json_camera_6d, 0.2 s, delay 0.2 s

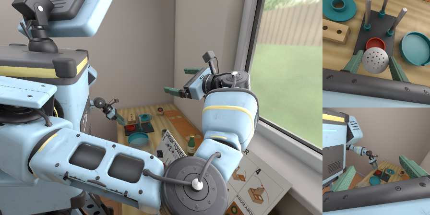R 60 -98 592, -68 -21 70, 64 -64 43, 110. L -275 98 1177, 63 63 46, 28 37 -89, 63. Base. Camera 641, -1 -92 -40
{"right": {"position": [0.060, -0.098, 0.592], "rotation": [-0.354, -0.742, -0.570, 0.642, -0.635, 0.429], "gripper": 0.110}, "left": {"position": [-0.275, 0.098, 1.177], "rotation": [0.727, -0.684, -0.063, 0.275, 0.374, -0.886], "gripper": 0.063}, "base": [0.000, 0.000, 0.000]}

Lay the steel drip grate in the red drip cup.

{"right": {"position": [0.060, -0.098, 0.592], "rotation": [-0.354, -0.742, -0.570, 0.642, -0.635, 0.429], "gripper": 0.110}, "left": {"position": [-0.283, 0.107, 1.184], "rotation": [0.726, -0.685, -0.061, 0.279, 0.375, -0.884], "gripper": 0.054}, "base": [0.000, 0.000, 0.000]}
